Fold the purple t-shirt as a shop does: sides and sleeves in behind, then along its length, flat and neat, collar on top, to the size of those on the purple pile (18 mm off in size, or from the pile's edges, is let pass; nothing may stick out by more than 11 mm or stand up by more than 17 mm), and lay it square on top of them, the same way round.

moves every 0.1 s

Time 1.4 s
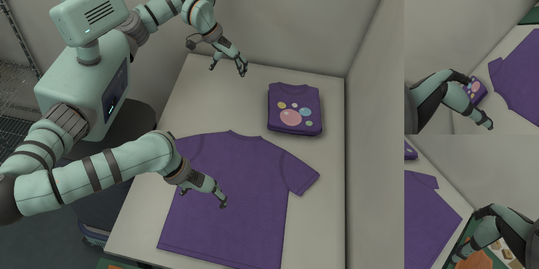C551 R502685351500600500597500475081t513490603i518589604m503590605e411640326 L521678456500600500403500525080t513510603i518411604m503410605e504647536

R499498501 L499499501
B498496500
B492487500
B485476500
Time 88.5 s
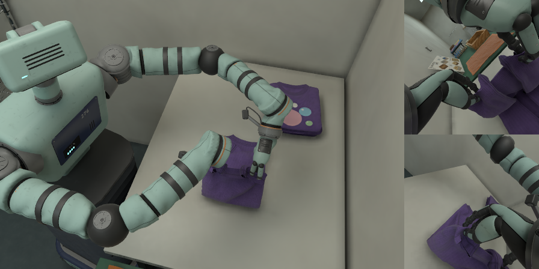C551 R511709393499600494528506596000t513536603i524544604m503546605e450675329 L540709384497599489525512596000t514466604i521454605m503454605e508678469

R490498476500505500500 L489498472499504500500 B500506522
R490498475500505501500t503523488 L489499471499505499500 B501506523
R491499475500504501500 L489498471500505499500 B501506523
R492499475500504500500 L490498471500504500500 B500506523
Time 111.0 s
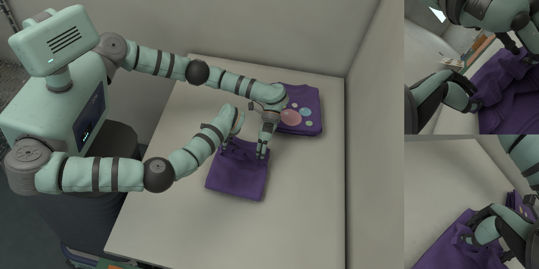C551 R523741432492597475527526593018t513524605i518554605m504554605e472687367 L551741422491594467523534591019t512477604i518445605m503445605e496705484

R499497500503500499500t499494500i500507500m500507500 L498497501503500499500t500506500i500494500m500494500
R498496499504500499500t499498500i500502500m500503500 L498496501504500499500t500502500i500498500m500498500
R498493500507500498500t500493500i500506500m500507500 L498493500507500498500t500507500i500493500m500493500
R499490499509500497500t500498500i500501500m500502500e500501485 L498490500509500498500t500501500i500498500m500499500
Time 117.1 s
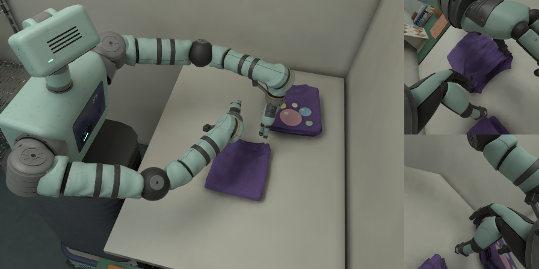C551 R530734457511592537526462589059t512503605i518576605m503575605e467703370 L557734447507595530524469592052t513493605i518428606m503428605e499689491

B500500489
B500500472
B500500456
R498498497500500500500 B500500447
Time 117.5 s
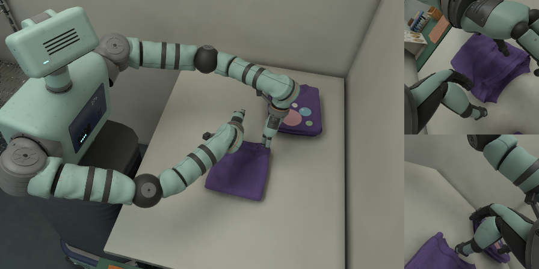C551 R532734443515592535534462586059t512503605i518576605m503575605e463703365 L558734431510595529533469589052t513493605i518428606m503428605e504689483

B500500447
B500500456
B500500472
hold
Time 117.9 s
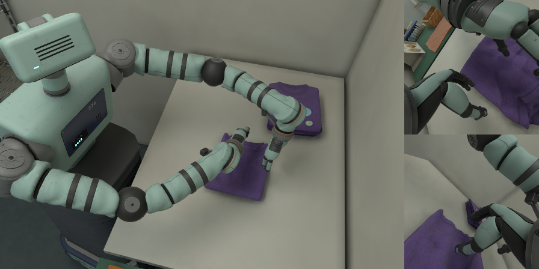C551 R533734427518592533544462581059t512503605i518576605m503575605e454703356 L558734412513595528543469585052t513493605i518428606m503428605e510689468

hold
hold
hold
hold
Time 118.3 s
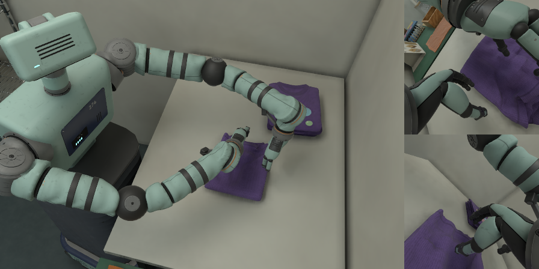C551 R534734428518593533544462582059t512503605i518576605m503575605e454703356 L558734413513595528542469585052t513493605i518428606m503428605e511689468

R498497496 L498497499500497500500t500501500
R498496494500500499500 L498496500501494500500i500499500m500499500
R498495493501499498500 L498495501501493500500
R498495492 L499495501501492499500t500501500
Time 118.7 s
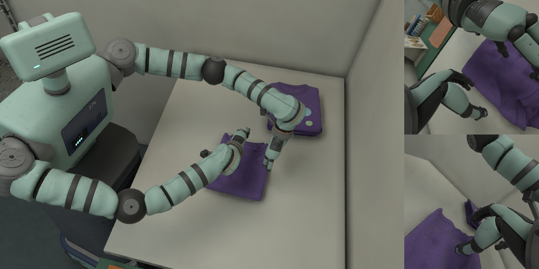C551 R534733425519592534542461582059t512503605i518576605m503575605e454703354 L558733413511595530535468588053t513493605i518428606m503427605e511688468

R498495490501499499500t501504500i499497500m500498500 L499495500501490499500
R499495489501499498500t500501500i500499500m500499500 L499495500501489500500t500501500i500499500m500499500
R499495488501499498500t500504500i500497500m500498500 L499494500502489500500
R499495488501499498500t500499500i500499500m500499500 L499494500502488500500t500501500
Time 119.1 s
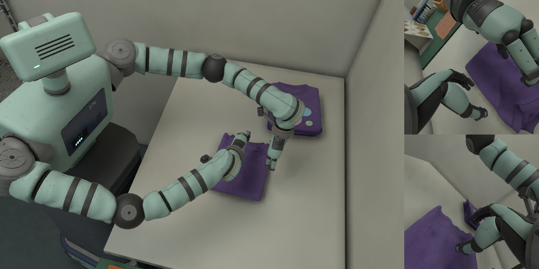C551 R534732421521591536540459582055t513506605i518573605m503574605e453704351 L558732413505594534520466592055t513494605i518427606m503427605e511687470

R499495487501499497500t500499500 L499495500502487499500
R499495486501499497500t501500500 L499495500502486499500t500502500i500499500m500499500
R499496485501499498500t500500499 L499495500501485500500
R500496485501499498500t500501500i500499500m500499500 L499495500502484500500i500499500m500499500
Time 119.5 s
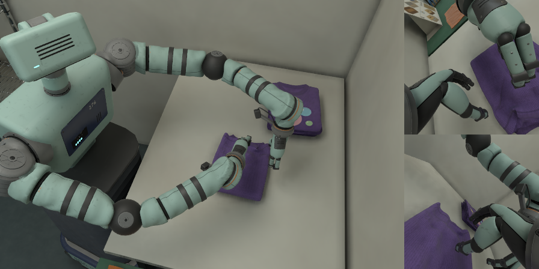C551 R535731414524590537537456582055t513506604i518573605m503573605e452705348 L558731413498593537499463593057t512496605i518426606m503426605e511686472

R500496485501499497500t500504500i500497500m500498500 L499496500502483499500
R500497484501499497500t500501500i500500499m500500501 L499497500502483499500t500501500i500499500m500498500
R500498484501499497500i500499500m500499500 L499497500502483500500
R500498484501499497500t500501500i500499500 L499497500502483500500t500501500i500499500
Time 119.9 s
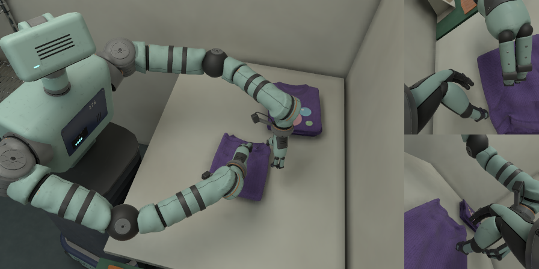C551 R536730408527588539534453582052t513507604i518572605m503572605e450707345 L558730414488592538475460588059t512496605i518425606m503424605e511684473

R500497484502499497500t500501500i500499500 L499498500503483500500
R500498484502498497500 L499499500503483501500t500501500i500499500
R500499483501499497500m500499500 L500499500502484502500
R500499484501499497500t500501500i500499500m500498500 L500500500502484502500
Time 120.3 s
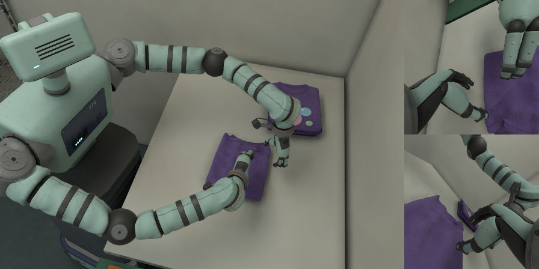C551 R537730401530586542530450581050t513508604i518571605m503571605e449708342 L558730414477590537454456578060t512497605i518424606m503424605e511682472

R501500483501500497500 L499501500502484502500
R500502482501500497500 L499501500502484502500t500501500i500499500m500499500
R500504482501500496500m500499500 L499502500502484502500
R500505482501500496500 L499503499502485502500
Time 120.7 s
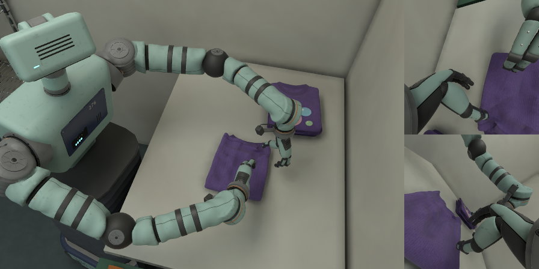C551 R538732393535583543527447580048t513509604i518570605m503570605e447710341 L558732413465588532439452563061t512498605i518424606m503423605e511682470

R500506483501500497500t500505500i500497500m500499500 L499503500502485502500
R501507485501500498500t500502500i500498500m500499500 L499503500502485501500
R501507488501500498500t500504500i500497500m500498500 L498504500502486501500
R500507490501500497500t499500500i500499500m500500501 L498504500502487502500t500501500i500499500
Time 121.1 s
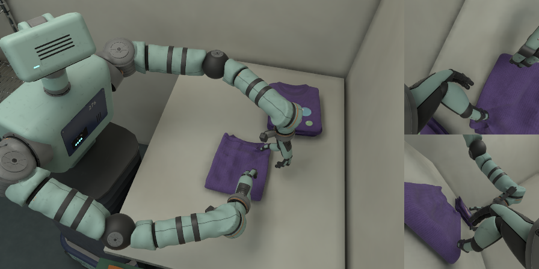C551 R539735387537581545525445579043t513512604i518567605m504568605e447711341 L558734413456586526428449546062t512498605i518424606m503423605e511682468

R500507491501500497500t500499500i500500501m500499500 L499504500501488502500
R501507493501500498500t500499500i500501500 L499504499501489501500
R500507496501500498500 L498504500501489501500
R500507498 L498503500501490501500m500499500
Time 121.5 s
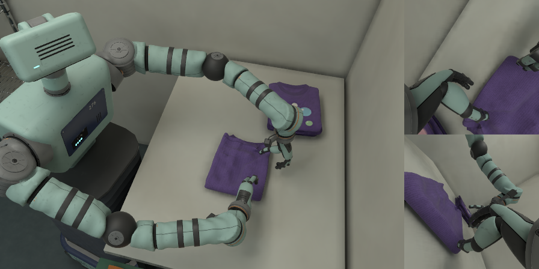C551 R540739385540579546523443578044t513511604i518568605m504568605e447712342 L558736413450584520423446534063t512499605i518423606m503423605e511682467

R500507500500500499500 L498503500501491501500
R500507501 L499503500501492501500
R500507502 L499503500501493501500
R499506502 L498502499501494500500
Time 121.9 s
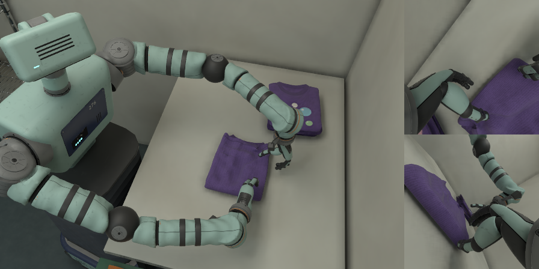C551 R541743385540579546523442578044t513511604i518568605m504568605e448711346 L558739413446583515420444522063t512499605i518423606m503423605e511683465

hold
hold
R497498500 L498498500500500500500
L498498500
hold
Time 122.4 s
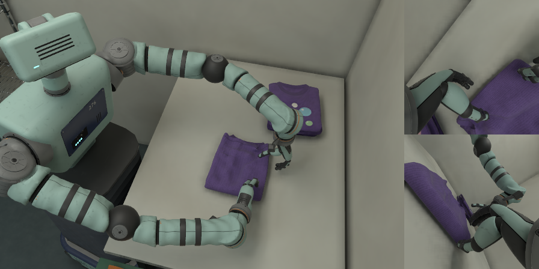C551 R541744385540579546523442578044t513511604i518568605m504568605e449711346 L558739412446583514420444521063t512499605i518423606m503423605e511683465

R498500501
R498502501
R498502501
R497501501
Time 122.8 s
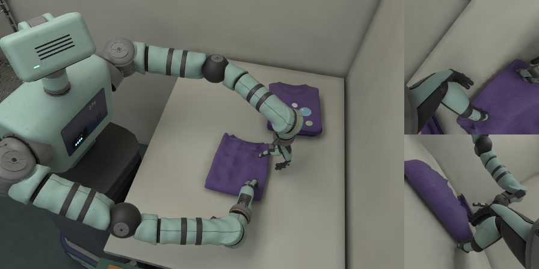C551 R542746386540579546523442578044t513511604i518568605m504568605e449711348 L558739413446583514420444521063t512499605i518423606m503423605e511683465

R497501501
hold
R498500500
hold
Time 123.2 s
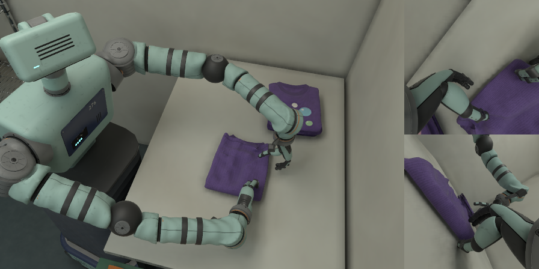C551 R542747386540579546523442578044t513511604i518568605m504568605e450710349 L558739412446583514420444521063t512499605i518423606m503423605e511683465

R497500501
R496501500
R496501500
R497501500t501498500
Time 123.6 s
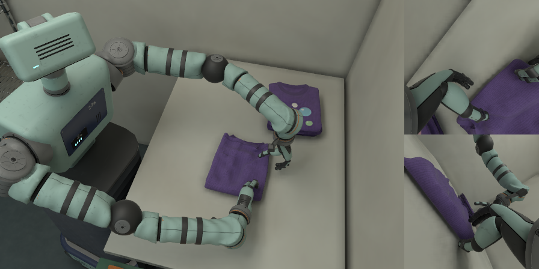C551 R542747386540579546523442578042t512513604i518568605m504568605e450710349 L558739412446583514420444521063t512499605i518423606m503423605e511683465

R497498500
Rt501496500
R497498500t501496501
hold
Rt501495501
hold
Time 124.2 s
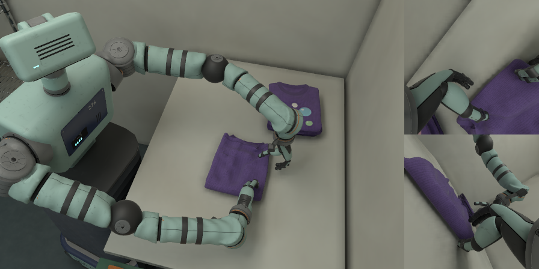C551 R542747386540579546523442578043t513513605i518568605m504568605e450710349 L558739413446583514420444521063t512499605i518423606m503423605e511683465

Rt501498500i500499500m500499500
R497499501t500502500i500498500
R497499502t501507499i500495500m500498500
R497499503t501511498i500493499m500496499
R497499502t501512498i500492499m500495499
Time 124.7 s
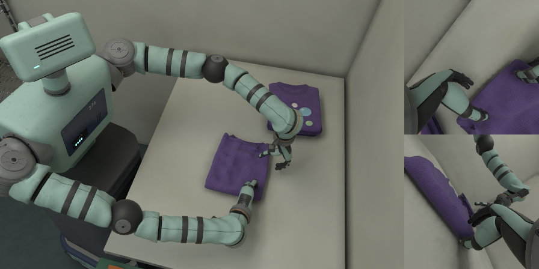C551 R542748387540579546523442579030t513520604i518562605m504565605e450710350 L558739412446583514420444521063t512499605i518423606m503423605e511683465

R497499502i500494499m500495499
R497498502t499496501i500500501m500498501
R497498502t499496501m500501501
R497499502t500502500i500498500m500499500
